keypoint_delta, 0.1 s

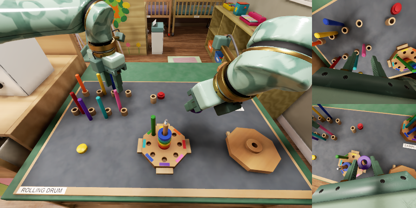R 108 262 249, -19 87 46, 92 0 40, 38. L -145 297 370, 0 100 0, 81 0 -59, 44. Base. Head 0 46. Camera 440, 0 73 69, 100 0 0

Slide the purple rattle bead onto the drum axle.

R457491480535499515465500484 L500500500 B500500500
